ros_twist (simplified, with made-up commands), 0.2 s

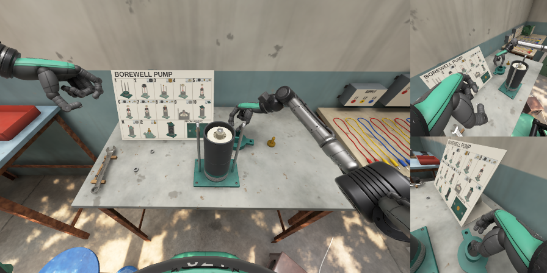R 584 -125 94, -26 40 -88, 83 56 1, 23, tips 15 28 124, 24 66 126, 7 65 126, -10 40 66, -21 40 59. L 423 285 321, -26 -46 -85, -87 49 0, 17, tips 17 -24 106, 17 -69 108, 6 -44 74, -10 -40 66, -22 -39 59. Base. Head 0 45. Camera 99 0 556, 68 0 -74, 0 -100 0

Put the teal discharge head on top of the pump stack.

right_twist: {linear: {x: 0.000, y: 0.000, z: 0.000}, angular: {x: 0.00, y: 0.00, z: 0.00}}
right_gripper: {position: 0.023}
right_thumb: {thumb_x: 0.000, thumb_y: 0.000, thumb_z: 0.000}
right_index: {index_x: 0.000, index_y: 0.000, index_z: 0.000}
right_middle: {middle_x: 0.000, middle_y: 0.000, middle_z: 0.000}
right_ring: {ring_x: 0.000, ring_y: 0.000, ring_z: 0.000}
right_little: {little_x: 0.000, little_y: 0.000, little_z: 0.000}
left_twist: {linear: {x: -0.052, y: 0.028, z: -0.037}, angular: {x: -0.11, y: 0.02, z: -0.37}}
left_gripper: {position: 0.018}
left_thumb: {thumb_x: 0.000, thumb_y: 0.000, thumb_z: 0.000}
left_index: {index_x: 0.000, index_y: 0.000, index_z: 0.000}
left_middle: {middle_x: 0.000, middle_y: 0.000, middle_z: 0.000}
left_ring: {ring_x: 0.000, ring_y: 0.000, ring_z: 0.000}
left_little: {little_x: 0.000, little_y: 0.000, little_z: 0.000}
cmd_vel: {linear: {x: 0.000, y: 0.000}, angular: {z: 0.00}}
head: {pan: 0.00, tilt: 0.00}
